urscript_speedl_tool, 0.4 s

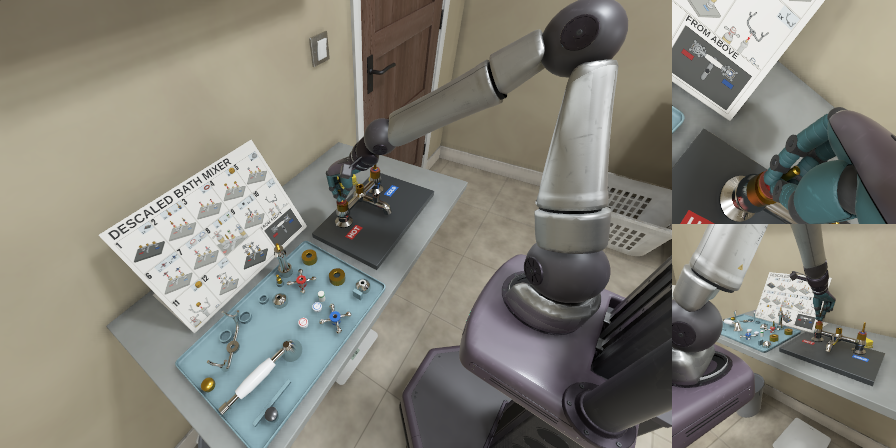R -31 560 666, 0 100 0, -81 0 59, 0, tips 15 45 122, 24 49 124, 4 45 122, -10 43 56, -22 41 51. Base. Camera 1504, -6 71 71, 100 9 0

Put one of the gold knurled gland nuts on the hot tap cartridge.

speedl(in_tool([0.000, 0.001, 0.001, 0.00, 0.00, 0.00]), a=5)
rq_move(191)
set_thumb([-0.003, -0.070, 0.019])
set_index([0.005, 0.055, 0.010])
set_middle([0.002, 0.058, 0.013])
set_ring([0.000, -0.005, 0.017])
set_little([0.002, -0.002, 0.011])
set_base([0.000, 0.000, 0.000])
